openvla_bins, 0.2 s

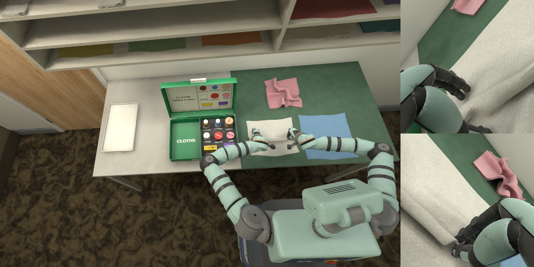R 526 22 1255, 7 38 92, -9 -92 38, 0, tips 12 31 104, 19 41 105, 3 45 104. L 328 29 1266, 7 38 92, -1 92 -38, 54, tips 13 -10 105, 18 -77 105, 3 -75 106. Base. Camera 1209, -7 -39 -92

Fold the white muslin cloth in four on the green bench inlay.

128 128 128 128 128 128 0 128 128 128 128 128 128 128 128 128 128 127 127 128 128 128 226 128 132 127 128 131 128 128 129 128 128 128 128
